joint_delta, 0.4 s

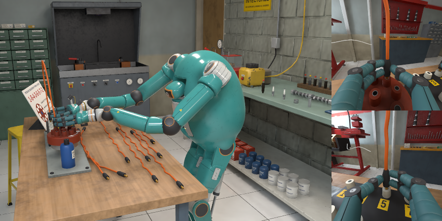R joints 52 29 -25 69 2 -17 126, 768 -180 133, 96 24 -12, 25 -97 5, 10, tips 0 -15 145, 12 12 146, -12 12 146. L joints 57 19 -31 72 -13 -30 140, 752 49 163, 96 -26 -12, -26 -96 -2, 10, tips 0 15 145, 12 -13 146, -12 -12 146. Torso joints 471. Base. Camera 815 1664 595, -33 -91 -25, -94 35 -1

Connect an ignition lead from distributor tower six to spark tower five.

R497496502494496505500490t500526486i500478489m500481491 L501501493492490505515490t500473485i500522489m500520490 B500500500
